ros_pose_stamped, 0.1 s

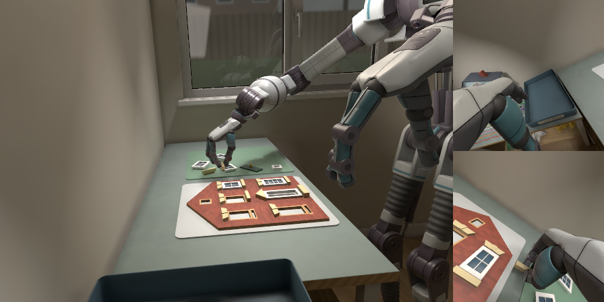R 671 -288 72, 0 -1 -100, 98 -18 1, 6, tips 21 45 153, 30 71 154, 6 72 154. L 674 483 293, 1 0 -100, -100 0 -1, 119, tips 21 13 152, 30 -130 154, 6 -130 154. Base. Camera 977 780 418, -28 -92 -26, -95 30 -5
right_pose: {position: {x: 0.6711, y: -0.2881, z: 0.0722}, orientation: {x: 0.769, y: 0.639, z: 0.000, w: 0.003}}
right_gripper: {position: 0.0057}
right_thumb: {thumb_x: 0.0213, thumb_y: 0.0455, thumb_z: 0.1532}
right_index: {index_x: 0.0296, index_y: 0.0712, index_z: 0.1544}
right_middle: {middle_x: 0.0056, middle_y: 0.0720, middle_z: 0.1540}
left_pose: {position: {x: 0.6737, y: 0.4831, z: 0.2926}, orientation: {x: -0.707, y: 0.707, z: -0.004, w: 0.006}}
left_gripper: {position: 0.1190}
left_thumb: {thumb_x: 0.0214, thumb_y: 0.0135, thumb_z: 0.1519}
left_index: {index_x: 0.0300, index_y: -0.1296, index_z: 0.1536}
left_middle: {middle_x: 0.0058, middle_y: -0.1301, middle_z: 0.1545}
base: {forward: 0.0000, left: 0.0000, turn_left: 0.000}

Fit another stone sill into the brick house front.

right_pose: {position: {x: 0.6718, y: -0.2321, z: 0.0720}, orientation: {x: 0.772, y: 0.636, z: 0.002, w: 0.008}}
right_gripper: {position: 0.0000}
right_thumb: {thumb_x: 0.0228, thumb_y: 0.0631, thumb_z: 0.1473}
right_index: {index_x: 0.0291, index_y: 0.0601, index_z: 0.1506}
right_middle: {middle_x: 0.0060, middle_y: 0.0674, middle_z: 0.1519}
left_pose: {position: {x: 0.6737, y: 0.4833, z: 0.2928}, orientation: {x: -0.707, y: 0.707, z: -0.004, w: 0.006}}
base: {forward: 0.0000, left: -0.0001, turn_left: 0.000}
